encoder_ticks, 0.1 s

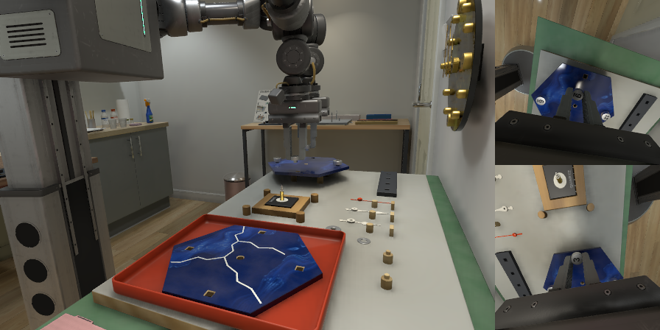R joints 89 -5 -108 81 -71 2 99, 490 27 96, 0 1 -100, -98 21 0, 19. L joints 94 20 -116 96 -65 1 63, 522 168 98, 0 -1 -100, 98 -22 0, 19. Torso joints 835. Base. Camera 489 -671 234, -15 96 -22, 99 15 -5
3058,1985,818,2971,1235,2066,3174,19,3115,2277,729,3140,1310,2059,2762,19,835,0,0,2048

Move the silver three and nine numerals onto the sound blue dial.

3052,1961,826,2929,1233,2070,3198,0,3119,2288,718,3110,1318,2076,2683,0,835,0,0,2048
